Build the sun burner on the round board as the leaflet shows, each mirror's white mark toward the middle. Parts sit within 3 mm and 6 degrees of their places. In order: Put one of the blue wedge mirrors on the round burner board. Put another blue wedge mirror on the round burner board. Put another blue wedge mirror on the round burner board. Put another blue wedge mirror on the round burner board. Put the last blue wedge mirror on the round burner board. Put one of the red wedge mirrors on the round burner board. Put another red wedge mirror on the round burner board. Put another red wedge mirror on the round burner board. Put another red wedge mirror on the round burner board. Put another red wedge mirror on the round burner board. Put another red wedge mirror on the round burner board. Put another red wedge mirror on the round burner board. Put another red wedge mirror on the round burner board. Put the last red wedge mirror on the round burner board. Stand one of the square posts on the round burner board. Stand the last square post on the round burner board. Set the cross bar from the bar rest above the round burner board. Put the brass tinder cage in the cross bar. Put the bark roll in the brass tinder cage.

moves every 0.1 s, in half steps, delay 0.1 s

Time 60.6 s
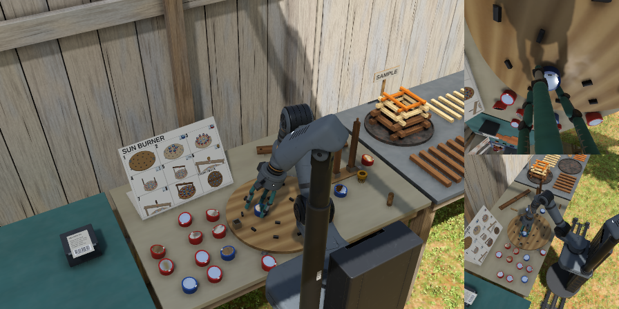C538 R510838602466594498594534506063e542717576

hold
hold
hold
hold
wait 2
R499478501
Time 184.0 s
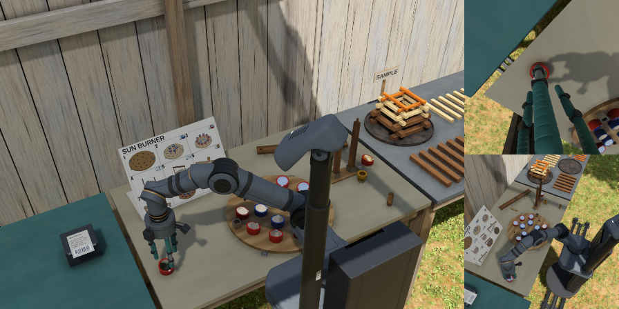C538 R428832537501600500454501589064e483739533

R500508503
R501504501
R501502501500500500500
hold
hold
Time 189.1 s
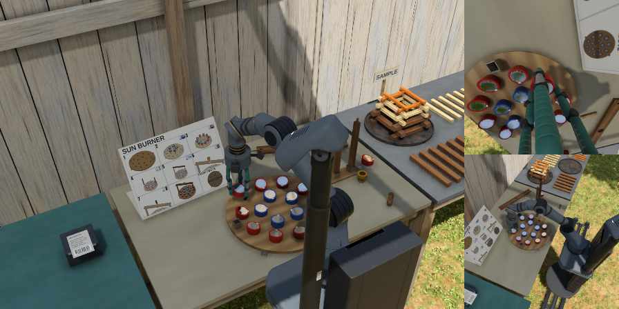C538 R495826618500600500420500561052e529730575

R521542524
R507534507
R501520501
R500508500
R500504500
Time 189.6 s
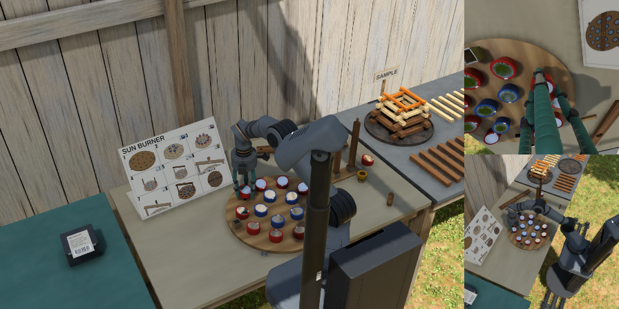C538 R499834623501600501419500559052e532736580

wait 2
R499500499
hold
R500502500
R500510500
R499520501
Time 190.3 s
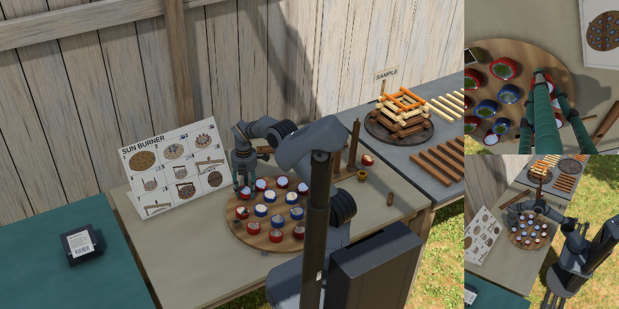C538 R499835623500600501419500559052e531736580

R499524501
R499522501
R500516500
R500512500501500501500
hold
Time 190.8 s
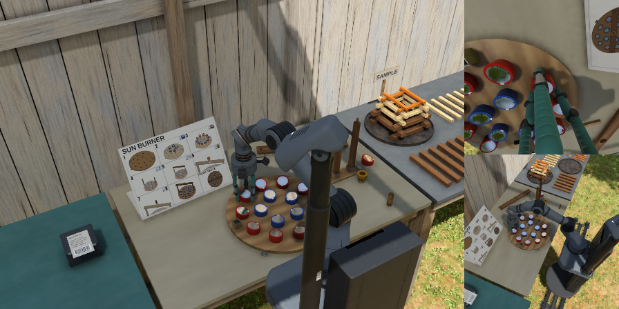C538 R499840623501600501419500559052e531739582

hold
hold
R500500500500500500511
hold
hold
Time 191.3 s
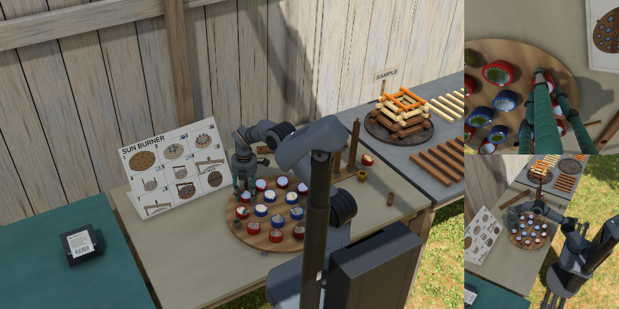C538 R499841623500600501419500559054e531739582

hold
hold
hold
R500480500
R500456500
R500432500
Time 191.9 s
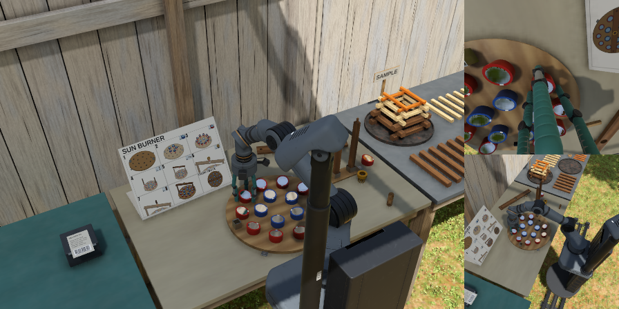C538 R499839623500600501419499559063e531738581

R500420500
R500430500
R500450500
R499476499
R499492501
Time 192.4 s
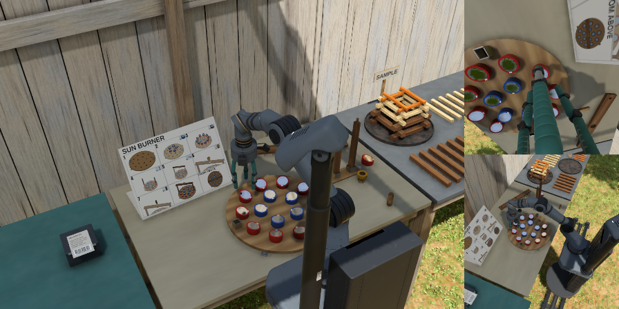C538 R499822623500600501419499559063e533730578

hold
hold
B500499500
B500493500
B500481500
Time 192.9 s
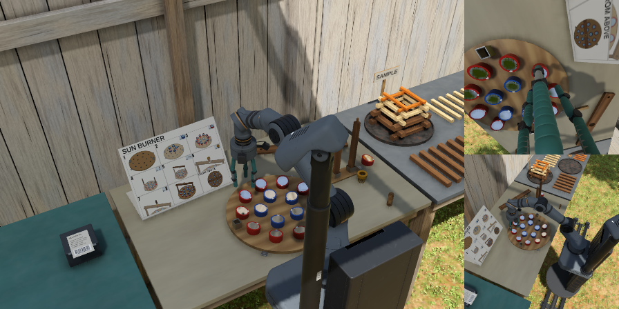C538 R499821623500600501419500559063e533729578

B499466500
B498454500
B499445500
B499440500
B498438500
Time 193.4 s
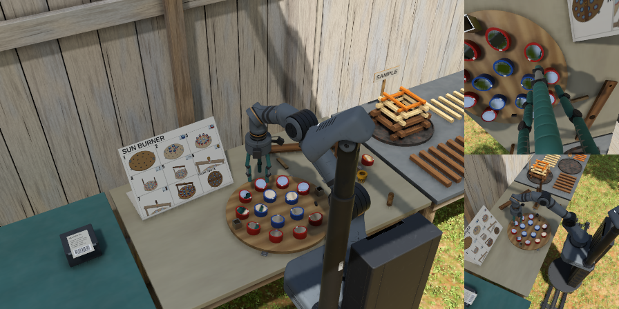C538 R516821632500600501419500559063e550729587

B499440500
B499446500
B499454500
R497500497 B499465500
B499478500
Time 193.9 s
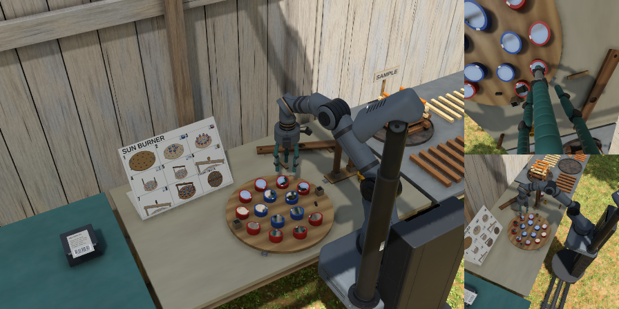C538 R543821646500600501419499559063e577729601

hold
hold
hold
hold
hold
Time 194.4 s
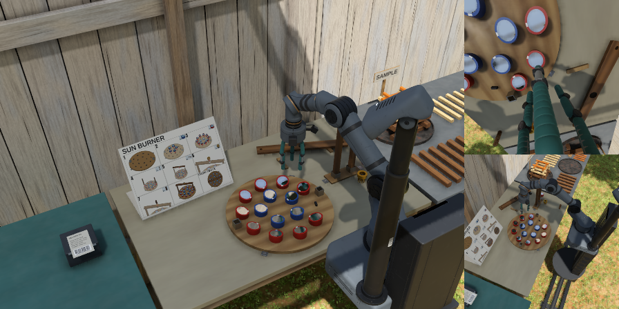C538 R547821648500600501419500559063e582729603

hold
hold
R503500497
R517496489500506500500
R537490478500514500500
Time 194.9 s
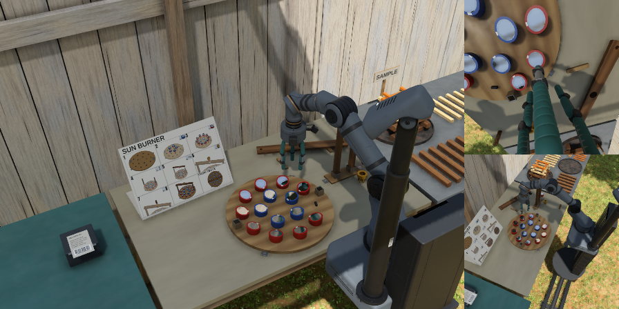C538 R548821648500600501419500559063e582729603

R559482466500522500500
R576478455500528500500
R584478449499532501500
R587478446497534500500
R590482455497534500500
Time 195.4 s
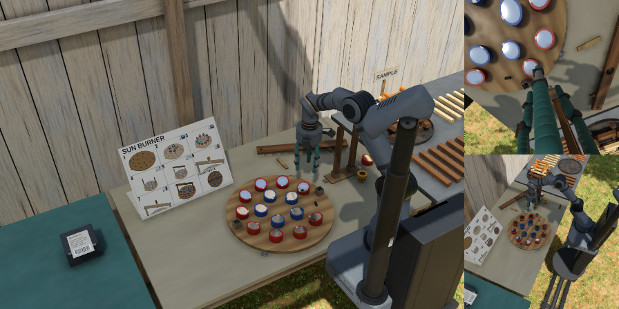C538 R564817639500600502434498575063e596719594

R592486466499530499500
R599496488499522499500
R602504507497514500500
R601514530497508500500
R595520544
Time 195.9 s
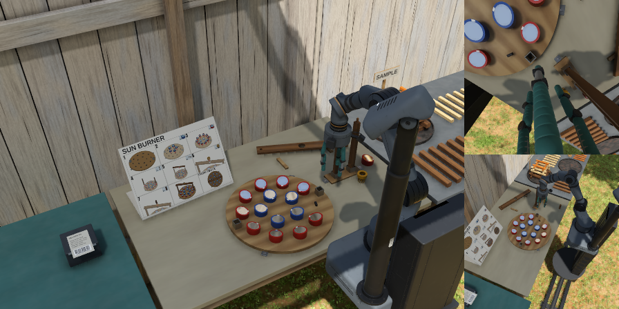C538 R590814632499600501453499588063e614711586

R594524548
R595524550
R595522550
R594522551501502499500
R594522551
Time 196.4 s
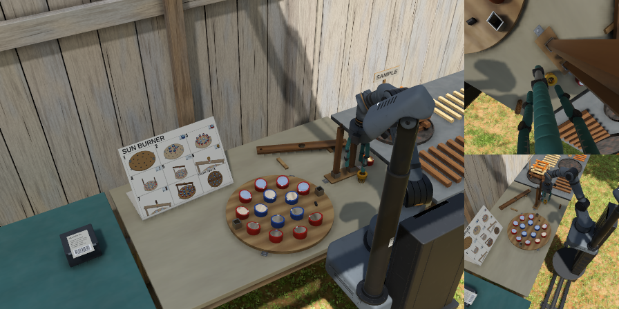C538 R616820645499600500454500589063e626717595

R591522551
R588522557501502499500e547548540
R580522562501506499500
R548520573501522499500
R511516581501540499500
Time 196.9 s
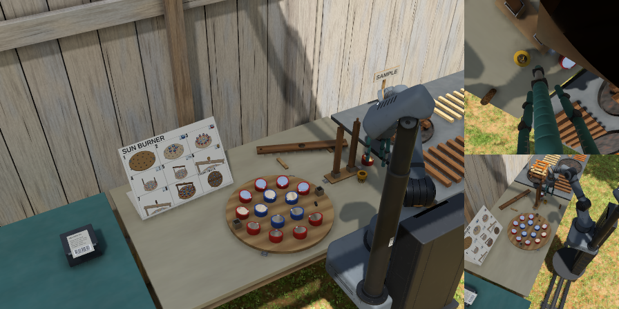C538 R640826660500600499457500590063e638729607

R479512582501552499500
R462510573501554499503
R461518557501538499500
R471526542501518499500
R487524524
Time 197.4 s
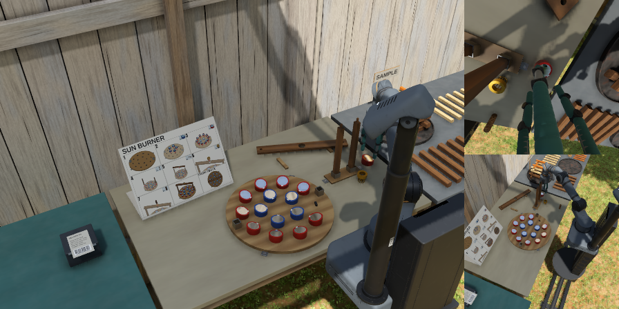C538 R638829678499600499494501600065e632746622

R497516508
R501508501
R500504500
hold
hold
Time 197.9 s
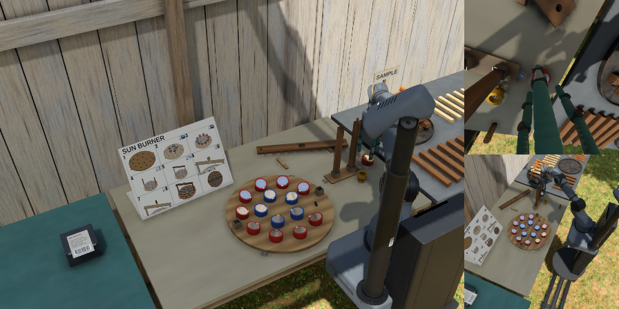C538 R635834682500600499498501600066e631751624

hold
R501514499501500499500
R501528499
R501536499
R503538500
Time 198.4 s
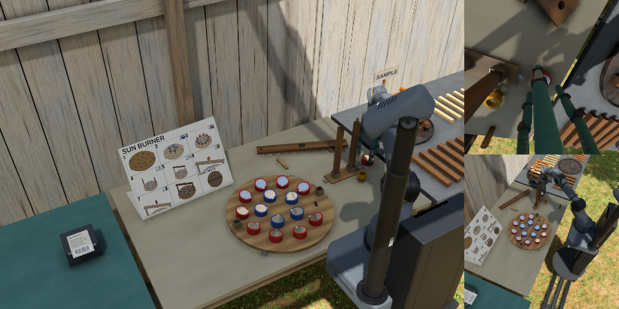C538 R635838682500600500498500600066e631751624

R501534499
R500526500
R500514500
hold
hold
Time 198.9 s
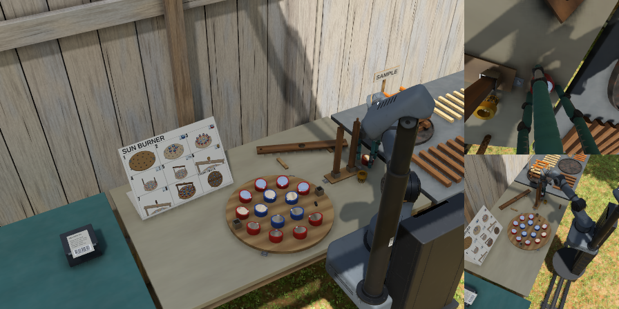C538 R636845682500600500498500600066e631755625

R499498501500500500480
hold
hold
hold
hold
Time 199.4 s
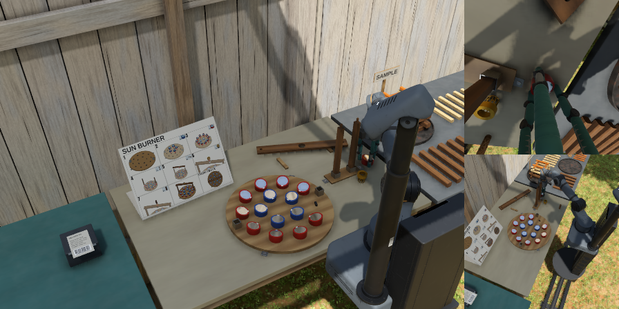C538 R635845682500600500498500600053e631755625

hold
hold
R500500500500500500493
R500500500500500500504
hold
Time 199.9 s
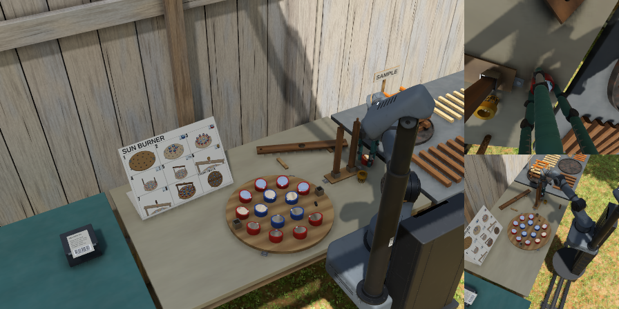C538 R635845682500600500498500600052e631755625

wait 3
R500478500
R500452500
R501424499
R501406499
R500398500
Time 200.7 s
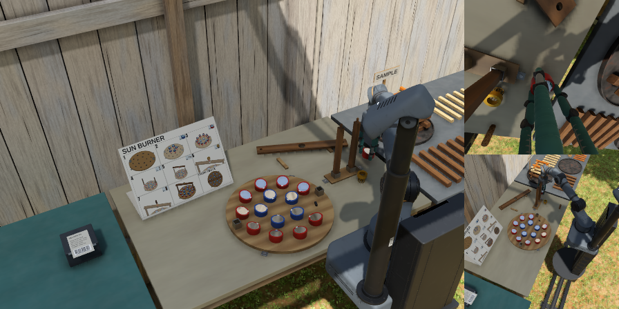C538 R635833682500600501498499600052e631750624

R499404496499502501500
R502428479499514501500
R506452458499528499500
R508472436499546499500e518426444
R507484424499562501500e521426432
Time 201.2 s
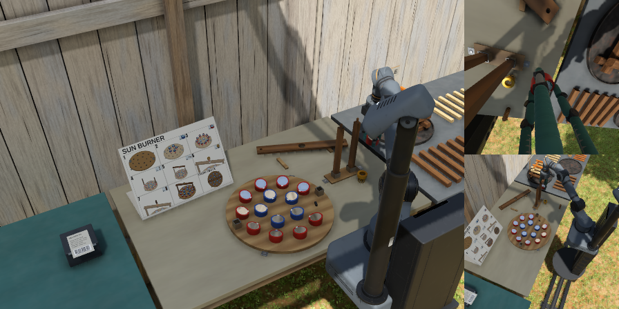C538 R636813676501600501513499599052e631737618

R503492417499566501500e515430432
R491496416499566501500
R477500422499564501500
R467500429496566501500
R459500443496568501500
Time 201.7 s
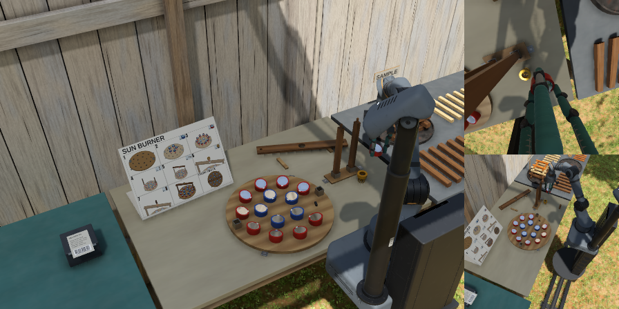C538 R634812655500600502568498574052e634718600

R450500454497570500500
R440500458497570500500
R431498458499566501500
R429498458499566501500
R430498456499566501500
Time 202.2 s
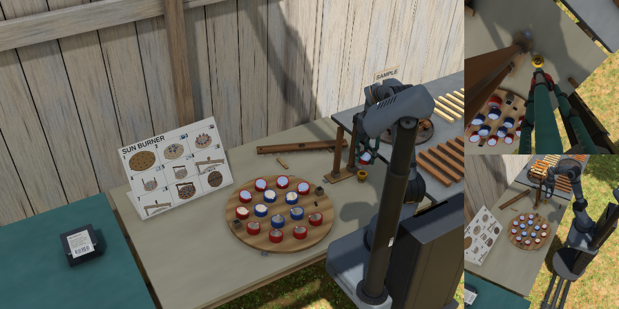C538 R621812643500600501597500525052e626711591

R429498455499566501500
R427498456499566501500
R429498458499566499500
R429498458497566500500
R430498456499566501500
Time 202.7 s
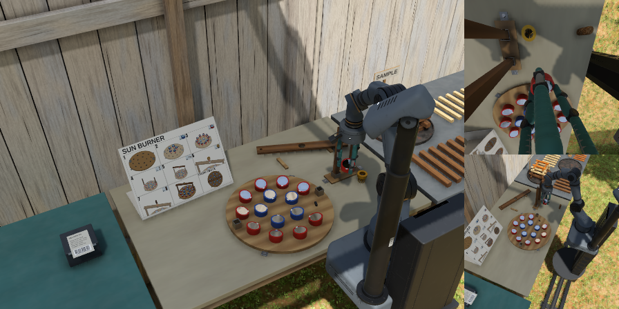C538 R599811630500600501591500458052e616706583

R430498456499568501500
R429498458500568500500
R429500458500568500500
R434502461499568501500
R444506465499566501500e472500488
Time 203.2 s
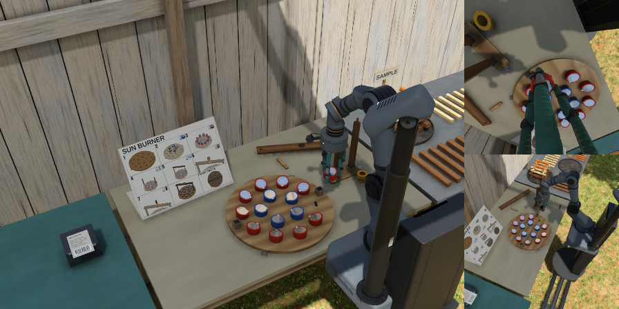C538 R580811619500600501548501412052e605704576

R451518469499550501500
R457534472499530501500
R472560483499516501500
R490580496
R501580501
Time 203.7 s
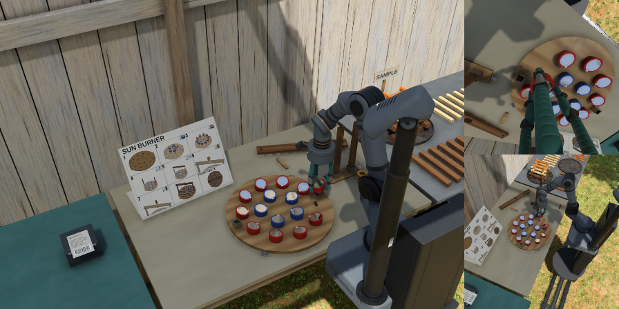C538 R569821612499600500517500401052e595705577

R503566500
R501542499
R500520500
R501508501
R501504501
